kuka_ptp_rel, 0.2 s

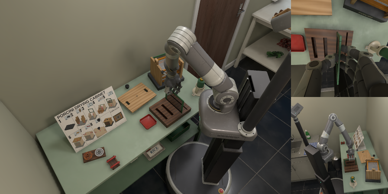R joints -4 38 -46 136 41 29 46, 320 -247 190, -10 -9 -99, -69 -71 13, 0, tips 0 -13 175, 30 9 178, 0 9 178, -30 9 178. Torso joints 981. Base. Camera 371 781 1357, 9 -63 -77, -99 -13 -1

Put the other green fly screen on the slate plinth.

PTP_REL {A1 -1.59, A2 -0.97, A3 -1.90, A4 0.25, A5 -1.90, A6 1.21, A7 0.92}
GRIP(0.1)
